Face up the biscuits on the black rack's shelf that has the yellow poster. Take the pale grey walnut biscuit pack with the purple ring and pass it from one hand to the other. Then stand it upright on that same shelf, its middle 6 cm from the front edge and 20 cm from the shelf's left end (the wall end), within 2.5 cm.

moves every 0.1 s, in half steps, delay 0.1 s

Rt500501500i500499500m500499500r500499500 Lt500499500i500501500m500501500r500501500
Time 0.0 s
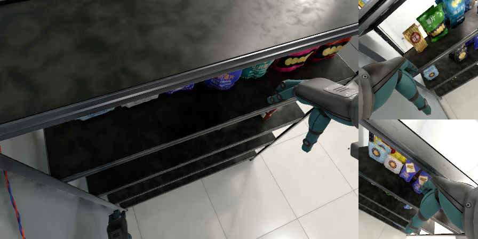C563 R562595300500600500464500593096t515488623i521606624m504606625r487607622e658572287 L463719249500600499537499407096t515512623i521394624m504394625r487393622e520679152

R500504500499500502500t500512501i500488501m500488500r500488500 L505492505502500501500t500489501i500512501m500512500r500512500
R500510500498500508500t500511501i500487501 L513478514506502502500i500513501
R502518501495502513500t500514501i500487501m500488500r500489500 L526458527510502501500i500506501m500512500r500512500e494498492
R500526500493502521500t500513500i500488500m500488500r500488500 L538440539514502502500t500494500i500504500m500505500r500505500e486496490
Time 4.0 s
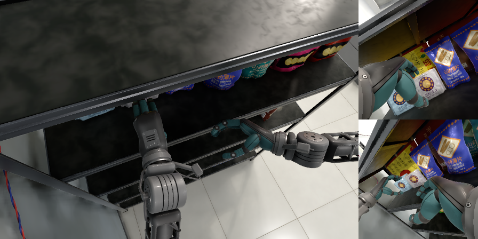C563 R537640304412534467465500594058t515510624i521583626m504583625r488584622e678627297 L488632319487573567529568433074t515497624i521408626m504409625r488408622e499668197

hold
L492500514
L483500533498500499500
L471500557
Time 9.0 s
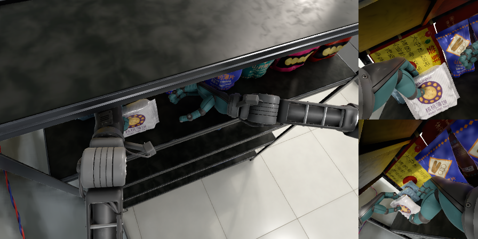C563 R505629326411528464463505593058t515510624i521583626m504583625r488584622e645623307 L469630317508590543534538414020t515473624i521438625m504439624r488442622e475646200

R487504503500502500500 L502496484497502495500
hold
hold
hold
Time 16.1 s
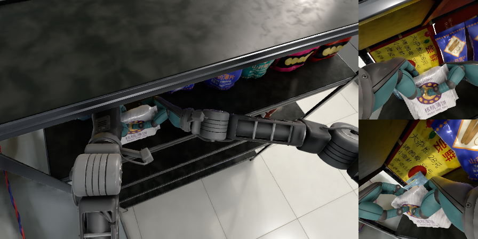C563 R476637319410524464464505593019t516527624i521561625m504562625r487559622e617631300 L469630315510590541534536413020t515472624i521437625m504436625r487439622e474646199

Lt500512501i500486500m500486501r500484499
Lt500511501i500489500r500488499
Lr500492500
hold
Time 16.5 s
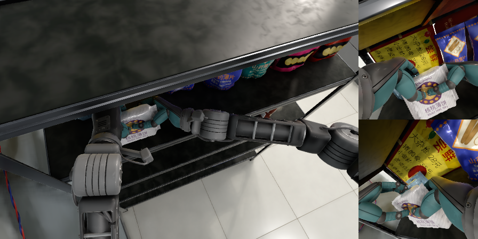C563 R476637319410524464464505593019t516528624i521561625m504562625r487559622e617631300 L469629315510590541534536413045t515483625i521423626m504423626r487424621e474646199

hold
hold
hold
L500496500502500501500t500507500i500493500m500493500r500493500
L501490498507500504500
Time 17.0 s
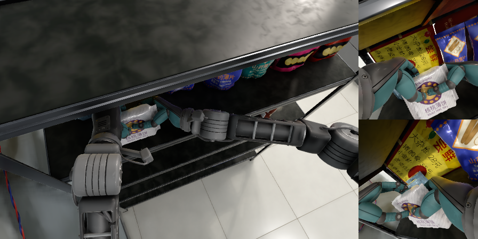C563 R476637319410524464464505593019t516528624i521561625m504562625r487559622e617631300 L469629315510590542534536413046t515484625i521422626m504422626r487422622e474646199

L501482496514498510500
L503476495521496514500
L505470489525496517500
L508466477527494517500
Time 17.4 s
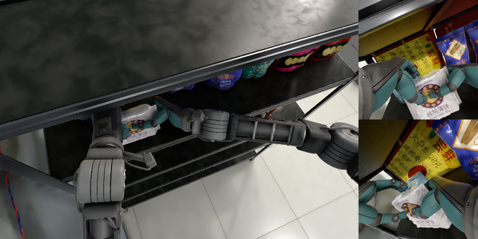C563 R476637319410524464464505593018t516528624i521561625m504562625r487559622e617631300 L469625315503586552532548419060t515490625i521416626m504416626r487416622e475649195

R490498499 L514470454523488514500
R474496497501500502500 L521484425515480506500
R455494497504500507500 L519496412506472502500
R441494497506502510500 L511502418502468499500
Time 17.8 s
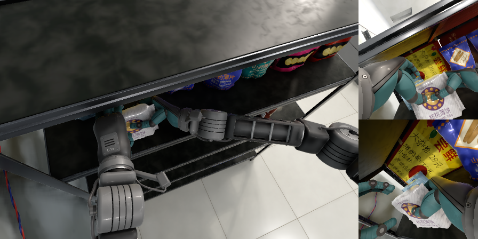C563 R473637319410523464464504593018t516528624i521561625m504562625r487559622e612631298 L472620304490577563536562430060t515491625i521416626m504416626r487416622e477656185

R433496497508502510500 L506504437501472498500e514518471
R431502497508502510500 L505504456501478498500e509510482
R445516498506502508500 L503502474498486499500e504506491
R468530498503500505500 L501502488
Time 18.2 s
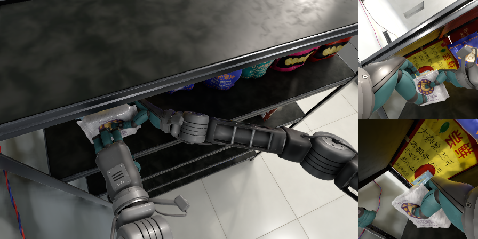C563 R461636319408519465464497593018t516528624i521561625m504562625r487559622e601631292 L473620292480577561548562438060t515491625i521416626m504416626r487416622e479659181

R485530500501500502500
R496516501
hold
hold
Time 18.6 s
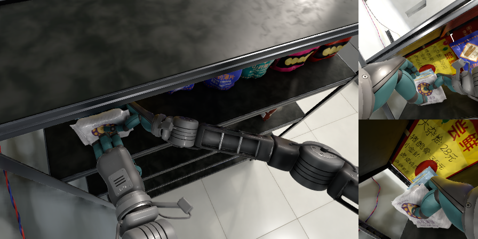C563 R456641318408517466464495593018t516528624i521561625m504562625r487559622e595633287 L473621291478577560550561439060t515491625i521416626m504416626r487416622e479659180

R500500500
hold
hold
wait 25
R503508497499500504500
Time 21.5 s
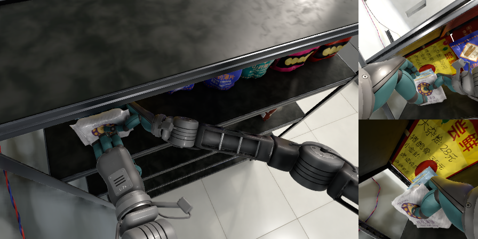C563 R456641319408518466464495593018t516528624i521561625m504562625r487559622e595633287 L473621291478577560550561439060t515491625i521416626m504416626r487416622e479659180

R508516492498500508500
R511524490496500507500
R508522494497500505500
R503520497
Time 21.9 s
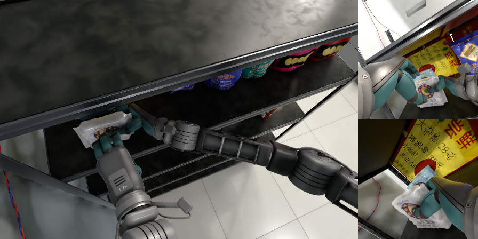C563 R458644317407513465464495593018t516528624i521561625m504562625r487559622e597640284 L473621291478577560550561438060t515491625i521416626m504416626r487416622e479659180

R501514498
R500510500t499502500i500502500m500502500r500503500
Rt499494500i500510500m500510500r501509500
Rt498488500i500516500m500513500r501519500
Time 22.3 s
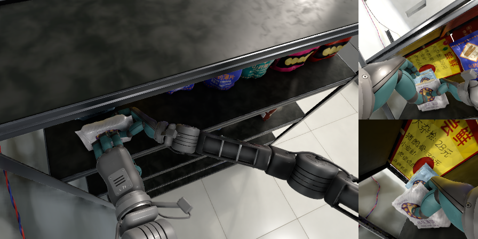C563 R458647316407512465464495593021t517527624i521563625m504563625r487560622e596641283 L473621291478577560550561439060t515491625i521416626m504416626r487416622e479659180

Rt498487500i500514500m500513500
hold
Rt499495500r500504499
Rt500499500
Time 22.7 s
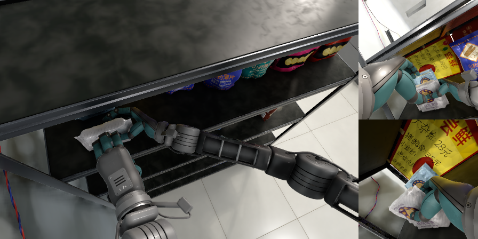C563 R458647317407512465464495593048t515515624i521578625m503577625r488578622e596641283 L473621291478577560550561439060t515491625i521416626m504416626r487416622e479659180

Rt500501500
hold
hold
hold
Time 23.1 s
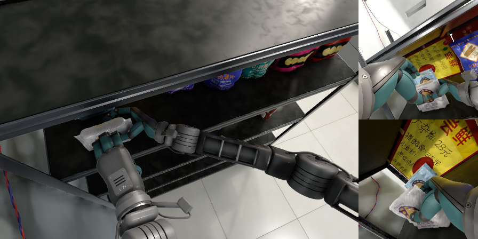C563 R458647317407512465464495593048t515515624i521578625m503578625r488579621e596641283 L473621291478577560550561439060t515491625i521416626m504416626r487416622e479659180

hold
hold
hold
hold
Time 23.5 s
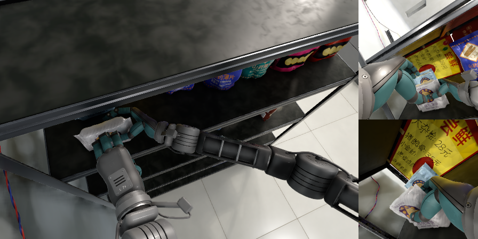C563 R458647317407512465464495593048t515515624i521578625m503578625r488579621e596641283 L473621291478577560550561439060t515491625i521416626m504416626r487416622e479659180

hold
hold
hold
hold
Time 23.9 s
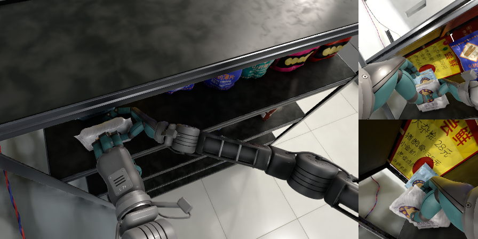C563 R458647317407512465464495593048t515515624i521578625m503578625r488579621e596641283 L473621291478577560550561439060t515491625i521416626m504416626r487416622e479659180

hold
hold
Rt500498500i500502500m501503500r500503500
hold
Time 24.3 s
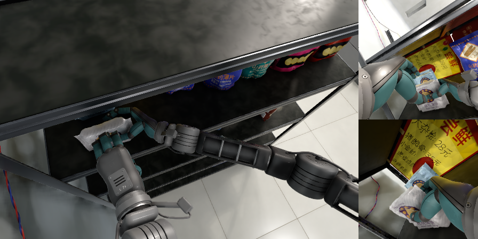C563 R458647317407512465464495593049t515515624i521579625m504578625r488579621e596641283 L473621291478577560550561439060t515491625i521416626m504416626r487416622e479659180

Rt500498500
Rm500501500
R506500502t500494500i500506500m500506500r500505500
R521498506501500496500
R538494512502502492500e542514523
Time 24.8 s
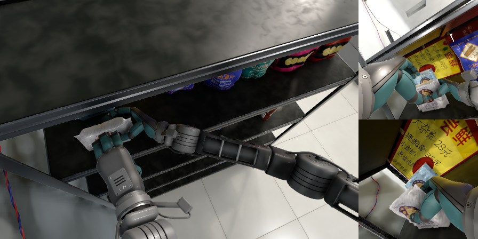C563 R459647317407513465464495593058t515511624i521583625m504584625r488584621e599641284 L473621291478577560550561439060t515491625i521416626m504416626r487416622e479659180

R556490516503500488500e558516530
R570488516504500485500e573514537
R587484516505500481500e589504548
R596482504505500481500e597498548
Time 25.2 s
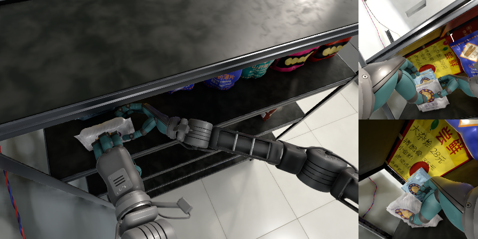C563 R469645319408520466465496594063t515508624i521586625m504586625r488586621e608644289 L473621291478577560549561439060t515491625i521416626m504416626r487416622e479659180

R598480482504498485500e598502536
R595478461504498486500
R590476447503498488500
R585474443503500490500
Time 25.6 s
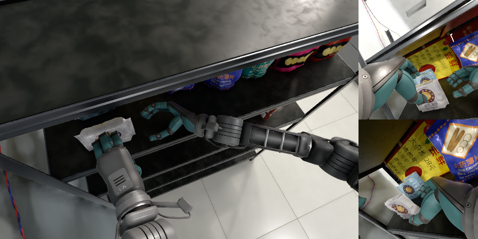C563 R491641315412534467465498594063t515508624i521586625m504586625r488586621e632645296 L473621291478577560550561438060t515491625i521416626m504416626r487416622e479660180

R581476444500500492500
R570478452502498492500
R553484464502498494500
R533490477501498496500
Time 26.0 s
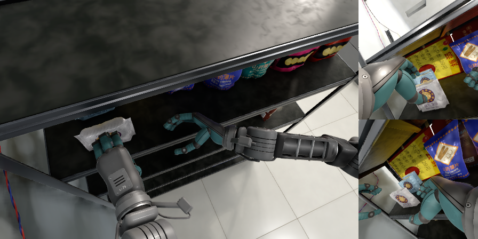C563 R506637305414539468465499594063t515508624i521586625m504586625r488586621e643646297 L473621291478577560550561438060t515491625i521416626m504416626r487416622e479660180

R515496489
R505498497
hold
hold
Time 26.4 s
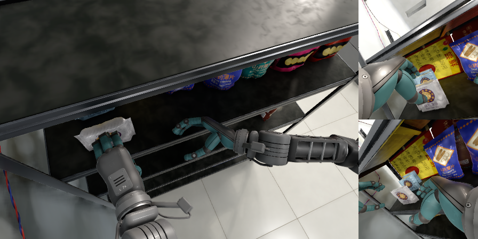C563 R510636302415541468464499593063t515508624i521586625m504586625r488586621e647645297 L473621291478577560550561439060t515491625i521416626m504416626r487416622e479660180

hold
hold
hold
hold
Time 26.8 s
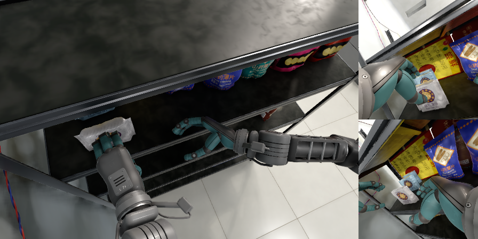C563 R510636302415540467464499593063t515508624i521586625m504586625r488586621e647645297 L473621291478577560550561439060t515491625i521416626m504416626r487416622e479660180

hold
hold
hold
hold
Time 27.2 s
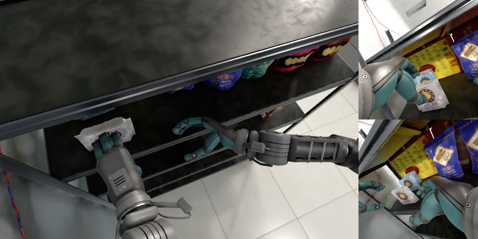C563 R510636302415540467464499593063t515508624i521586625m504586625r488586621e647645297 L473621291478577560550561439060t515491625i521416626m504416626r487416622e479660180

done
